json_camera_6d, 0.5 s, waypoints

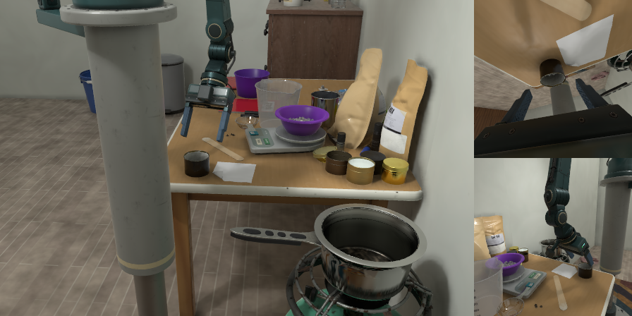R -87 -59 1057, -21 97 -15, 94 15 -32, 86. Camera 986, 0 -90 -43
{"arm": {"position": [-0.087, -0.059, 1.057], "rotation": [0.283, 0.207, 0.936, 0.937, 0.150, -0.317], "gripper": 0.086}}

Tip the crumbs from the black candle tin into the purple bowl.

{"arm": {"position": [-0.100, 0.001, 1.048], "rotation": [0.278, 0.209, 0.937, 0.937, 0.157, -0.313], "gripper": 0.086}}
